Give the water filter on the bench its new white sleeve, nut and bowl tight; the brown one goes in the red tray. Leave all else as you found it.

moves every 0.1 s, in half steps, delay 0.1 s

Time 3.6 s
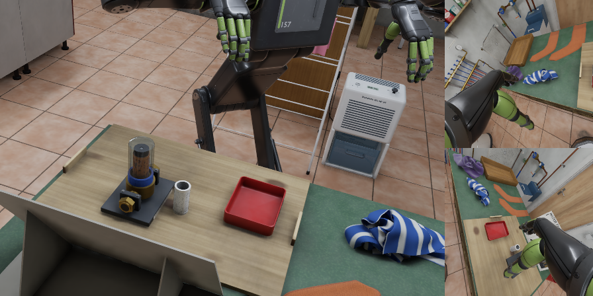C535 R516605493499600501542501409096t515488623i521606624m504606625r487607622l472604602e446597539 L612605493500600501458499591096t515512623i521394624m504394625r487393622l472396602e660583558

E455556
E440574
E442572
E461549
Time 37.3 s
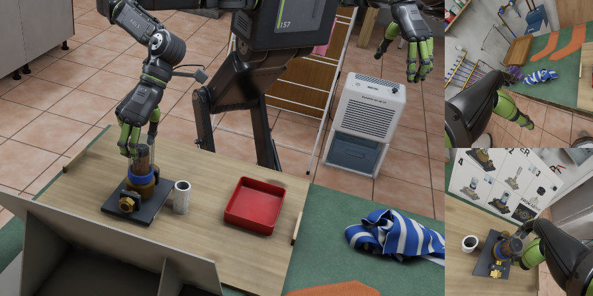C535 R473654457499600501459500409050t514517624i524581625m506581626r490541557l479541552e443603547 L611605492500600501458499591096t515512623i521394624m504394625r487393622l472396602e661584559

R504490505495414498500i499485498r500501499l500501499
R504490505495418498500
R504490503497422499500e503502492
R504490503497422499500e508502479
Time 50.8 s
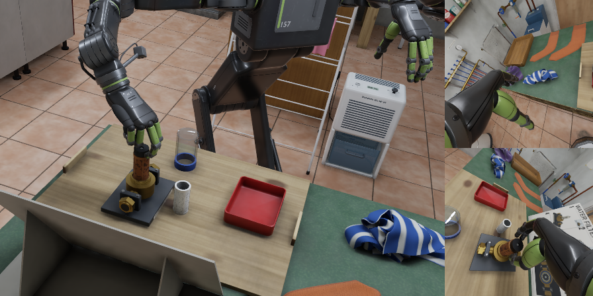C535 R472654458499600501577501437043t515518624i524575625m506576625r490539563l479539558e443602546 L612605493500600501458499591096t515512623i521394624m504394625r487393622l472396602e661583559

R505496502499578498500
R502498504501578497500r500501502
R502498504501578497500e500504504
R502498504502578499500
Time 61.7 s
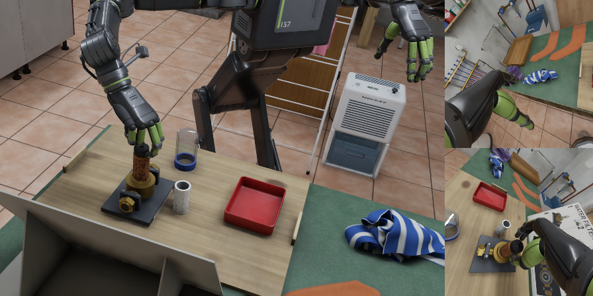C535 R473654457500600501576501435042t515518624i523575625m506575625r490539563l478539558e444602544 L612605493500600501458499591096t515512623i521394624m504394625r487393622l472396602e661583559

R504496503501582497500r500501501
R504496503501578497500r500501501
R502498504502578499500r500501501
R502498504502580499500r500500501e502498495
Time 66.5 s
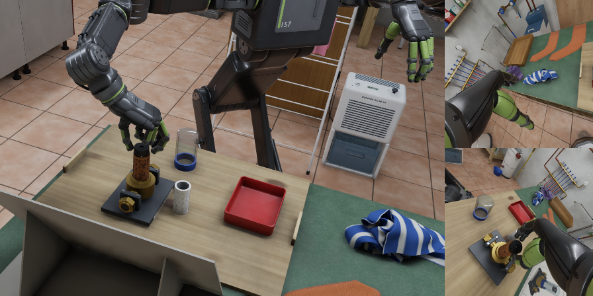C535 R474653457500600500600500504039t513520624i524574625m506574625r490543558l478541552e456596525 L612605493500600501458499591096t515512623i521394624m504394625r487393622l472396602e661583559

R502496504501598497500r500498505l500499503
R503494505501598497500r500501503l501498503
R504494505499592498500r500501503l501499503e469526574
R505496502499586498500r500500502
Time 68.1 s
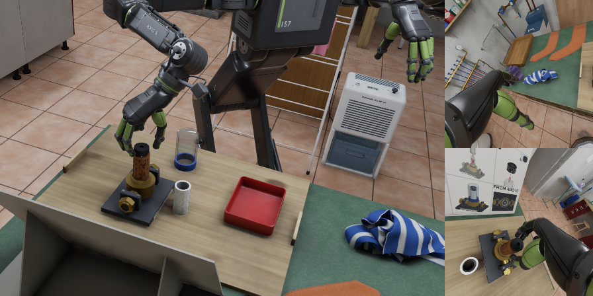C535 R474654457501600499407500464043t515518624i524575625m506576625r490540566l478539559e450598533 L612605492500600501458499591096t515512623i521394624m504394625r487393622l472396602e661583559

R496494502504614503500m500499500
R499496503504600500500t500511500i500489500m500488500
R501496502504580498500
R502496504502552499500t500511500i500490500m500493500
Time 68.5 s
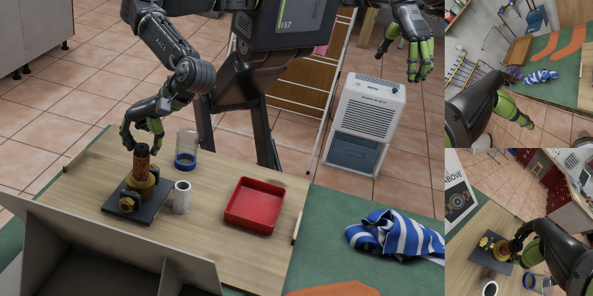C535 R474653457500600499408500540031t515524624i524570625m506569625r490540566l478539559e464595517 L612605492500600501458499591096t515512623i521394624m504394625r487393622l472396602e661583559

R502496504500522500500t501499500i499500500m500499499
R503496505500490500500t502507498i499496499m500495498r500500499l500501499
R504498505500464500500t502516495i498492497m500491496r500500497l501501498e487492510
R504498505500434500500t502522493i498489497m500489496l501501497
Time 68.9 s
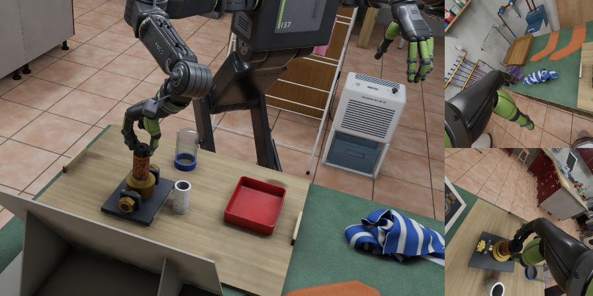C535 R474654457500600500412500548026t516526624i524568626m506567625r490540565l478539558e467595515 L612605492500600501458499591096t515512623i521394624m504394625r487393622l472396602e661583559

R504496503498404501500t500520494r500500497
R504496505497388499500i499488497r500500497l500500498
R504496505497386499500r500500497l500500498
R506496504497386499500r500500497l500501498
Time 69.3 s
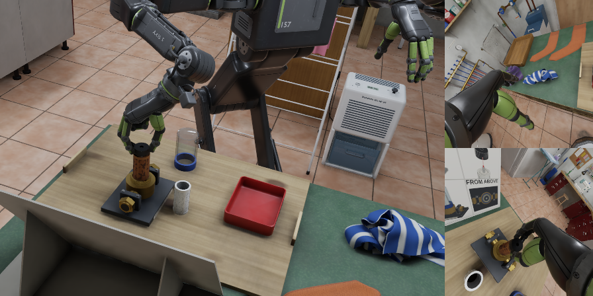C535 R473654457500600500402500478025t516528624i524569625m506567625r490540561l479540555e456596525 L612605493500600501458499591096t515512623i521394624m504394625r487393622l472396602e661583559

R509494505497384499500
R509494505496388500500t500518495r500501497l500501498
R509492505496394500500e468528577
R509492505496400500500m500487495l500501498
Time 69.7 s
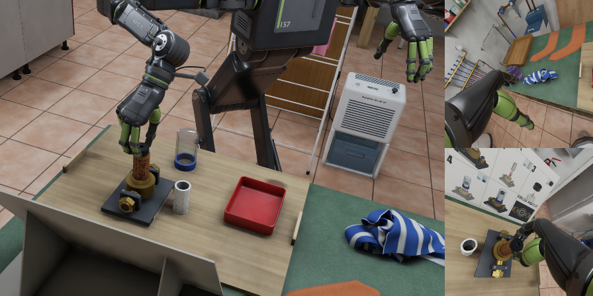C535 R473654457499600501451500413025t514529624i525569625m506568626r490541558l478541553e444601543 L611605492500600501458499591096t515512623i521394624m504394625r487393622l472396602e661583559

R509492505495410498500t502516495r500501499
R508490503495416498500
R508490503496420497500t505517495r499501499
R506490504497422499500
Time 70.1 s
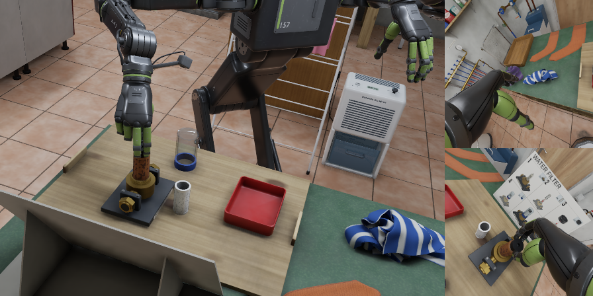C535 R473654457499600501517501401025t511528624i524567625m506568626r490542557l478542551e441604553 L611605492500600501458499591096t515512623i521394624m504394625r487393622l472396602e661583559

R506490504497422499500
R506490504497420499500t506518494r500501499
R506490504497416499500
R506492504497410499500
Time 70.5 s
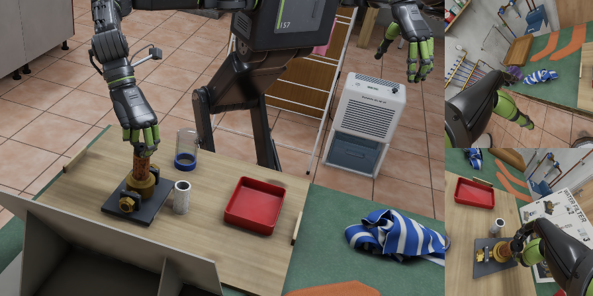C535 R473654457499600501570501429025t513528624i524567625m506567625r490542556l478542551e442603549 L612605492500600501458499591096t515512623i521394624m504394625r487393622l472396602e661583559

R504492505498402501500
R504492505498398501500t504516496i498493498m500491497e562466400
R504492505499410498500t501506499i499497499m500497499e566470405
R504492505499428498500t499500500i500501500m500501500e562480425
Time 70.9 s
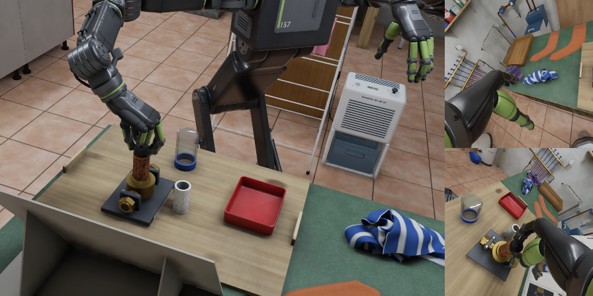C535 R473654457499600500600501494025t514526624i524566625m506566625r490543556l478542551e451598532 L612605492500600501458499591096t515512623i521394624m504394625r487393622l472396602e661583559

R503492505500458500500t499498500i501503500m500504500
Rt499497500i501505500m500506500
R502494504500498500500t500494500i500507500m500509500r500498503l500500502
Rt501493500m500506500r500498506l501498505
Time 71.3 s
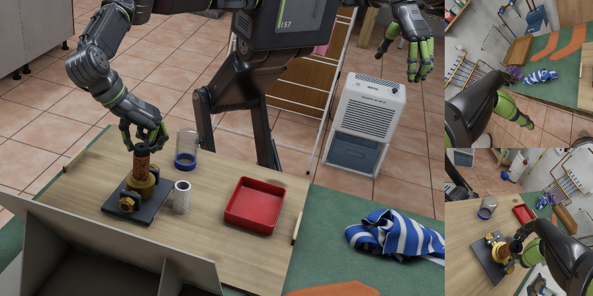C535 R474653457500600500598500520034t513522624i525571625m506571625r490542556l478542551e458595522 L612605493500600500458499591096t515512623i521394624m504394625r487393622l472396602e661583559

Rt501496500i499503500r500499504l500499503
Rt501499500r500500502l501498505
R500498504r500500502
hold
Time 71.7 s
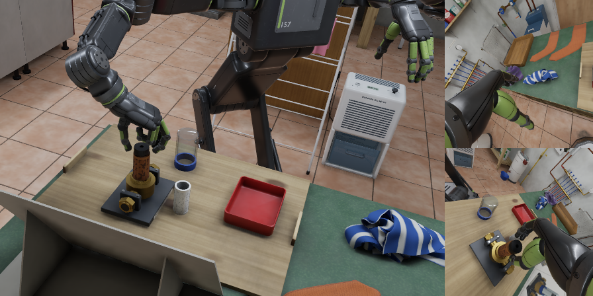C535 R474653457500600500598500520043t515518624i524575625m506576625r490541561l479540557e459595522 L612605492500600501458499591096t515512623i521394624m504394625r487393622l472396602e661583559

Rr500500502l500500502
Rr500500502
Rr500500502
Rr500500502
R500496504500512500500r500500502
R503496505500538500500
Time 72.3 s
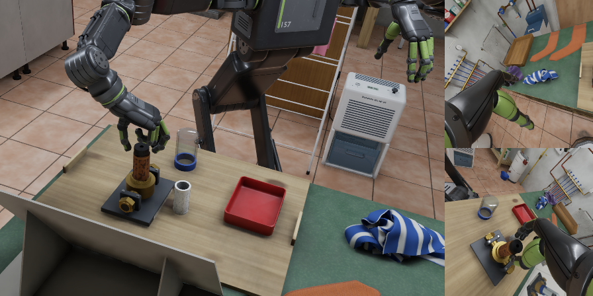C535 R473653457500600500598500519043t515518624i524575625m506576625r490540565l478539559e458595522 L612605493500600501458499591096t515512623i521394624m504394625r487393622l472396602e661583559

R503496505500566500500
R501496506501588497500
R503496505501598497500
R504494505501596497500
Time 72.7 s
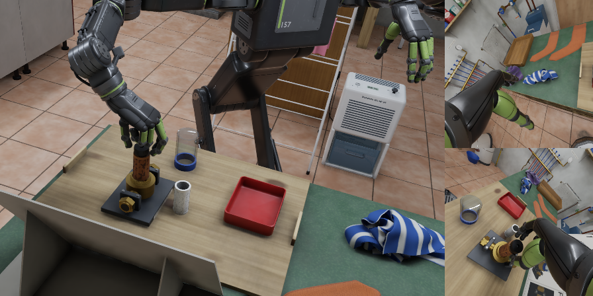C535 R473654457499600500597501474043t515518624i524575625m506576625r490540566l479539560e448599536 L612605493500600501458499591096t515512623i521394624m504394625r487393622l472396602e661583559

R505494502499590498500
R505496502499584498500e483524552
R505496502501580497500
R504496503501580497500
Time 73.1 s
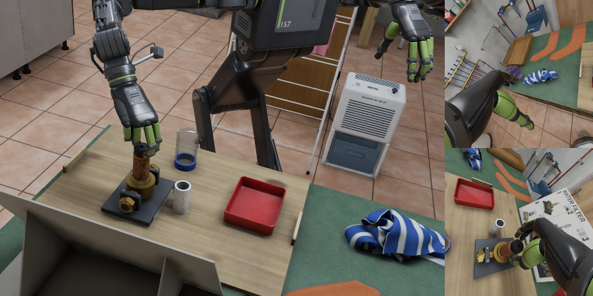C535 R473653458499600500557501418043t515518624i524575625m506576625r490540566l479539560e442604550 L612605493500600501458499591096t515512623i521394624m504394625r487393622l472396602e661583559

R503500505502578499500
R502500504502580499500
R503498501502582499500
R503500501504588498500
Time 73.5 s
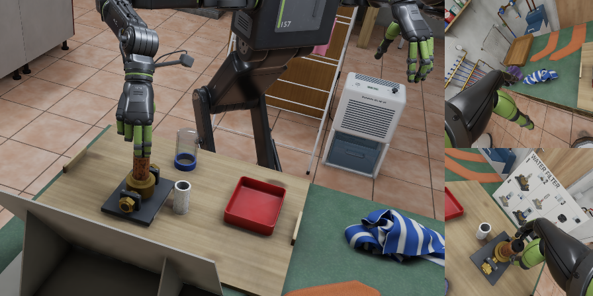C535 R474653458500600500499500400043t515518624i524575625m506576625r490540566l479539560e441604553 L612605493500600501458499591096t515512623i521394624m504394625r487393622l472396602e661583559

R501500502504594498500
R500500500503602501500
R500500500505610502500m500499500
R498498501504614500500e556472407 Le497498499
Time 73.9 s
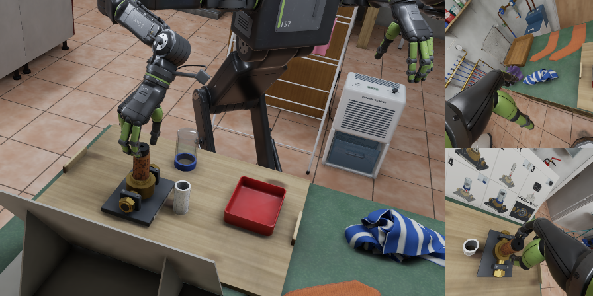C535 R474654457501600499434500425043t515518624i524575625m506576625r490540566l479539560e445600541 L612605493500600501458499591096t515512623i521394624m504394625r487393622l472396602e661583559

R499498503504614500500
R496494502503612501500
R497496504504612500500t500505500i500496500m500495500
R499496503504596500500t500512500i500489500m500488500e560492443
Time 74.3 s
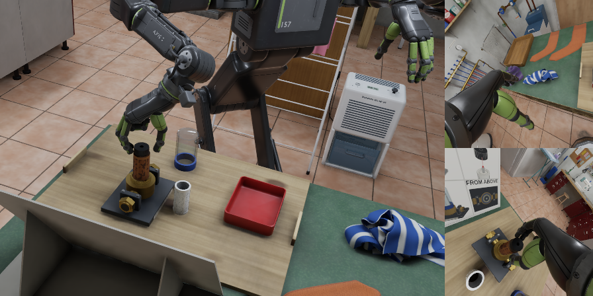C535 R473653457500600499400500500042t515518624i524575625m506575625r490540566l479539560e458595523 L612605492500600501458499591096t515512623i521394624m504394625r487393622l472396602e661583559

R502496504503574501500t500512500i500489500m500489500
R502496504500542500500t500502500i500499500m500499500
R502496504500510500500t502509498i499497499m500497498r500500498l500500499
R502496504500480500500t503518494i498492497m500493496r500500497l501500497
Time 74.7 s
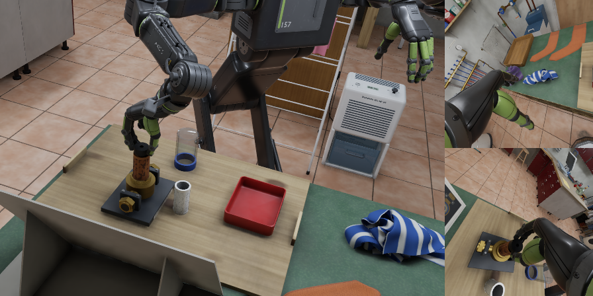C535 R473653457500600500415500553028t514525625i524568626m506567626r490540566l479539560e467595515 L612605492500600501458499591096t515512623i521394624m504394625r487393622l472396602e661583559

R502498504500456500500t503521493i498490497m500491496r500500497
R502496504500426500500i499489497r500500497l501501497
R502496504498400501500t501521494i499487497m500490497r500500497
R503496505497390499500r500500497l500500498
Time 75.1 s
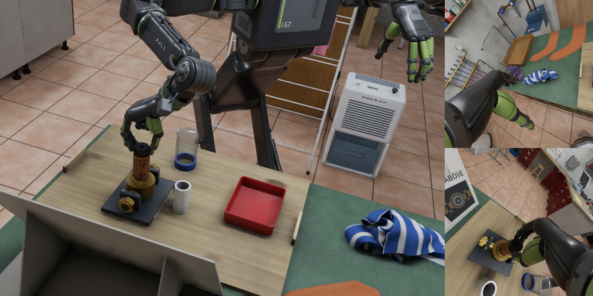C535 R474654457500600500403500523025t516528624i524569625m506566625r490540563l479540556e462595519 L612605493500600501458499591096t515512623i521394624m504394625r487393622l472396602e661583559

R504496505497386499500r500500497l500500498
R506496504497386499500
R509494505497386499500t500520494i498486496m500489496r500501497l500501498
R509494505496390500500e460526585
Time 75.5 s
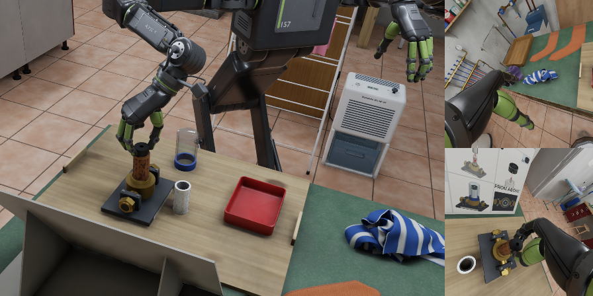C535 R473654457500600500419500442025t516529624i524569626m506567625r490540559l479540554e448599536 L611605493500600501458499591096t515512623i521394624m504394625r487393622l472396602e661583559

R509494505496396500500e471526571
R509492505496406497500t501519494m499487495r500501499l500501498e481522553
R509492505496414497500e488514536
R507490506496418497500t504518494r499501499e495510518
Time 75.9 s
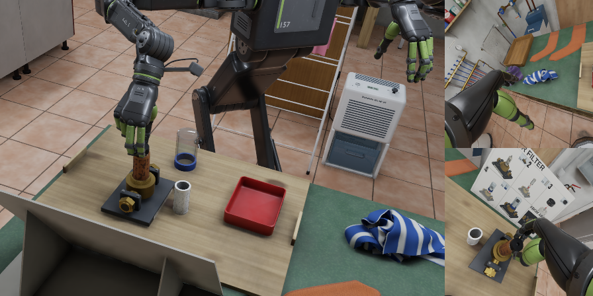C535 R472654457499600501483500401024t513529624i524569626m506568626r490541557l478541552e441604551 L611605492500600501458499591096t515512623i521394624m504394625r487393622l472396602e661583559

R506490504497420499500e499502503
R506490504497422499500e505500487
R506490504497422499500 Le492504493
R506492504499418498500
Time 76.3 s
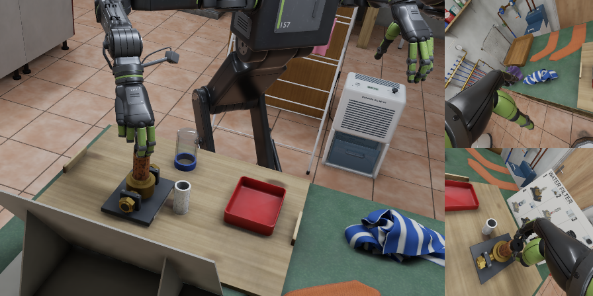C535 R473654457498600500543501410024t513529624i524568625m505567626r490542556l478542551e441605552 L612605492500600501458499591096t515512623i521394624m504394625r487393622l472396602e661583559

R506492504499414498500
R504492505499412498500t505520493m501488495r500501500
R503492505500402500500
R503492505500400500500t503514496i498492498m500492497
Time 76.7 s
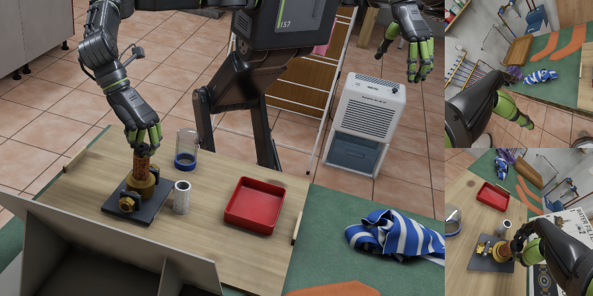C535 R473654457499600499589501455024t513528624i524567625m505566625r490542556l478542551e445601541 L612605492500600501458499591096t515512623i521394624m504394625r487393622l472396602e661584559

R503492505500416500500t500503500i499498500m499498500r500499500
R503492505500438500500t499499500i500501500m499502500
R503492505500468500500t499497500i500503500m500504500
R503494505500500500500t500494500i500506500m500507500r500500501l500500501
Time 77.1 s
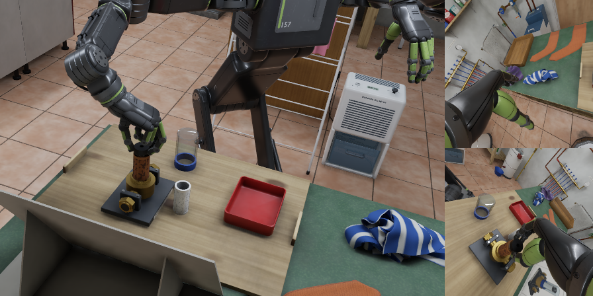C535 R473654457500600499599500516027t514526624i524568626m505567626r490542556l478542551e457596524 L612605492500600501458499591096t515512623i521394624m504394625r487393622l472396602e661583559

R502496504502532499500t501492500i500507500m501507500r500500503l500499503
R502498504502560499500t501495500r500499503l501497504
R502498504502586499500t501498500i500502500r500499507l500499504
R504496505502598499500t501500500m501500500l500500502
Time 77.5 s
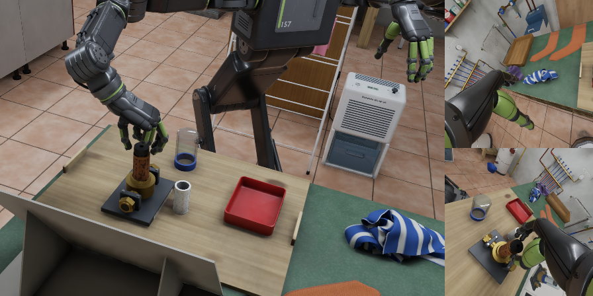C535 R473653457500600500600500496042t514518624i524575625m505575626r490541559l478540553e452597529 L612605493500600501458499591096t515512623i521394624m504394625r487393622l472396602e661583559

R504492505501596497500l500500502
R505492502500590496500r500500502e472532568
R505496502499586498500l501500502e480530556
R505496502499582498500r500500501
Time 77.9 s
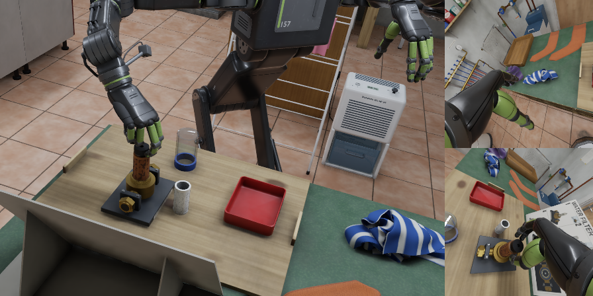C535 R473653457500600501572501431042t515518624i524575626m506575626r490541565l478540556e443603547 L612605493500600501458499591096t515512623i521394624m504394625r487393622l472396602e661584559

R504496503501580497500l500500502
R503498505504580498500
R502498504502578499500l500500501
R504498503502580499500l501500501
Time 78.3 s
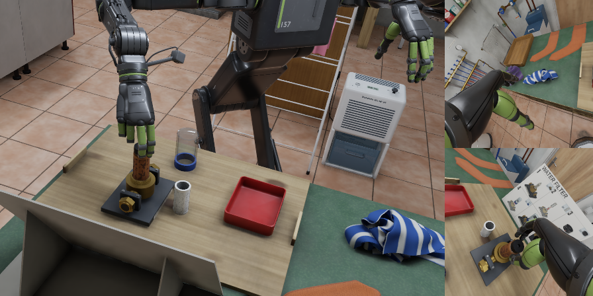C535 R473653457500600501518501402042t515518624i524575626m506575626r490541566l478540559e441605553 L612605493500600501458499591096t515512623i521394624m504394625r487393622l472396602e661584559

R504500503504586498500
R500500500503594501500
R500500500503602501500
R500500500504608500500
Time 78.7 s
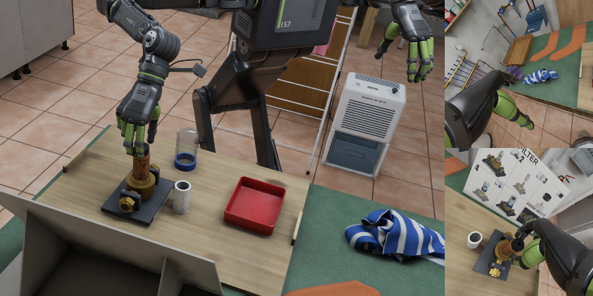C535 R474653457500600500455500411043t515518624i524575626m506575626r490541566l479540559e443602546 L612605493500600501458499591096t515512623i521394624m504394625r487393622l472396602e661584558

R498498501504610500500e555472410
R499498503504612500500
R499496503503614501500e567474418
R497498504504612500500t500502500i500497500m500497500
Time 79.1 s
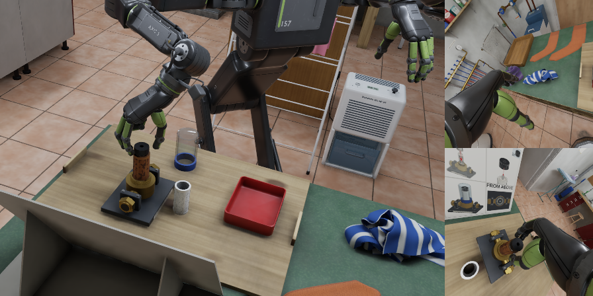C535 R474653457501600499404501473042t515518624i524575626m506575626r490541566l479540559e453596528 L612605492500600500458499591096t515512623i521394624m504394625r487393622l472396602e661583558

R498494501503598501500t500512500i500487500m500487500
R500496504503580501500
R502496504502548499500t500509500i500493499m500494499
R502496504502518499500t501502499i499497499
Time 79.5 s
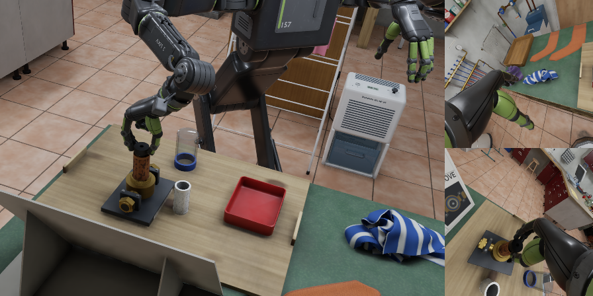C535 R473653457499600499411500545027t514525625i525567626m506567627r490541566l479540559e465595516 L612605492500600501458499591096t515512623i521394624m504394625r487393622l472396602e660583559

R502496504500504500500t502511497i498493498m500494497r500500499l500500499
Rt503519494i498489497m499489496r500500497l500500497
Rt503523493i498487496m499488495
R502496504500484500500r500500497l501500498
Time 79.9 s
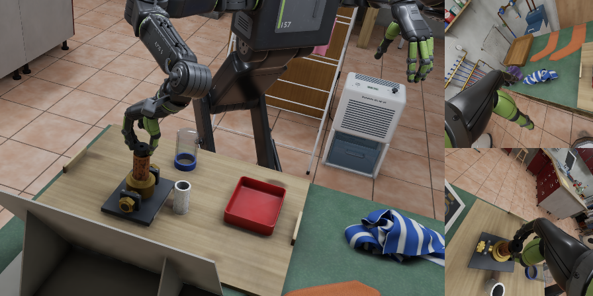C535 R473653457500600500415500552025t515526624i524566626m506566626r490541564l479540558e467595514 L612605493500600501458499591096t515512623i521394624m504394625r487393622l472396602e661583559

R503496505500462500500t502523493i498487496r500500497l501501498
R503496505497434499500l501501498e464496532
R503496505497404499500m500489496r500500497l500500498
R504496505498386501500l500500498
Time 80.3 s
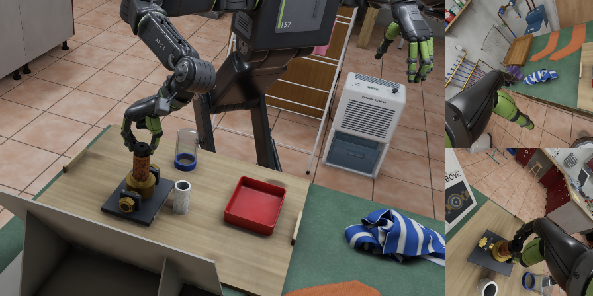C535 R473653457500600500404500527024t516526624i525566626m506565625r490541561l479540555e462594519 L612605492500600501458499591096t515512623i521394624m504394625r487393622l472396602e661583559

R507496506498382501500i497486496r500501497l500500498
R507496506497384499500
R509494505497382499500t500521493r500501498l500501498
R510494506496388500500
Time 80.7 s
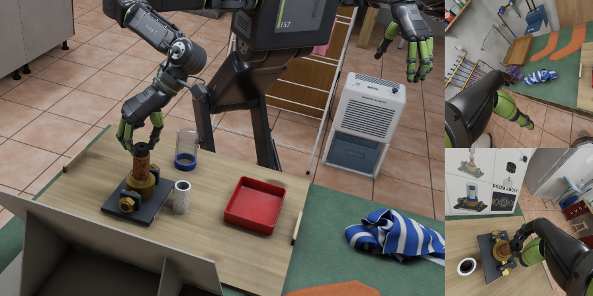C535 R473653457500600500417500444024t516528624i524568626m506566626r490541558l479540553e449599535 L611605492500600501458499591096t515512623i521394624m504394625r487393622l472396602e661584559

R510494506496396500500e470526574
R510492506496402500500t501519494i498484495m500486495r499501499e480526556
R508492507497412499500e487518539
R507490506496418497500e494510520
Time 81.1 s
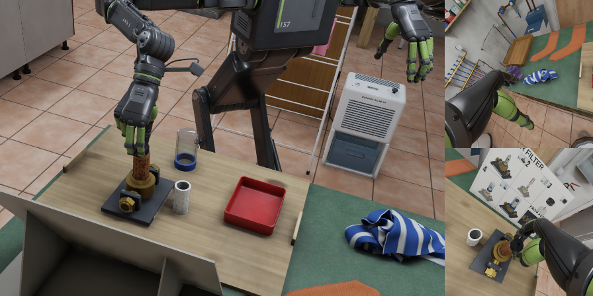C535 R473654457499600500482500402024t513529624i524568626m506568626r490542556l478541551e442604551 L611605492500600501458499591096t515512623i521394624m504394625r487393622l472396602e661584559

R507490506496420497500e498502505
R505490506496420500500t505519494m500484494r500501500e503500492
R504490505497420499500
R504492505499418498500
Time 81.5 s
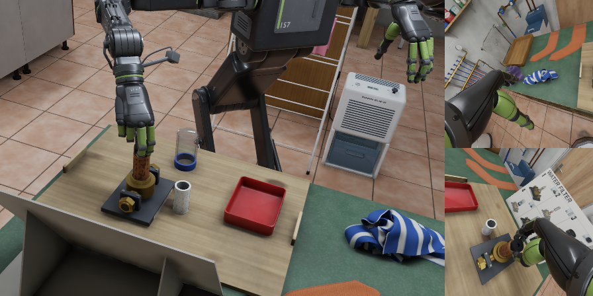C535 R473654457499600500542501409024t512528624i524567626m506567626r490542556l478541551e441605552 L612605492500600501458499591096t515512623i521394624m504394625r487393622l472396602e661584559

R504494505498414501500t506521493m500486494
R503494505498408501500
R500496504500400500500
R500494504500396500500
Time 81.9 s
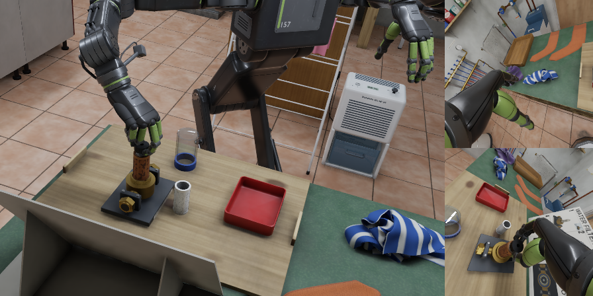C535 R473653457499600500589501454024t513526624i524565625m506566626r490543556l478541551e445601541 L612605492500600501458499591096t515512623i521394624m504394625r487393622l472396602e661584559

R502494504498418501500
R502494504498446501500
R501494506500472500500t504523493i498488496m500489496
hold
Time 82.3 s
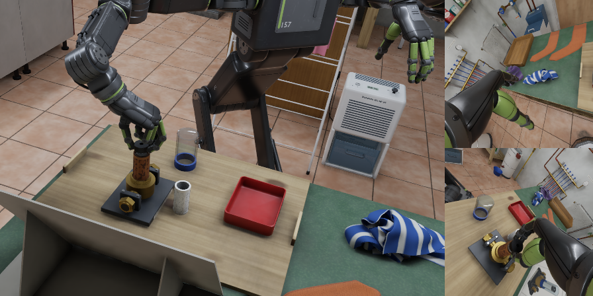C535 R473652457500600499599500514024t514526624i524565625m506565625r490543556l478541551e457596524 L612605492500600501458499591096t515512623i521394624m504394625r487393622l472396602e661583559

hold
hold
R500480504501502502500
R496464511501508502500
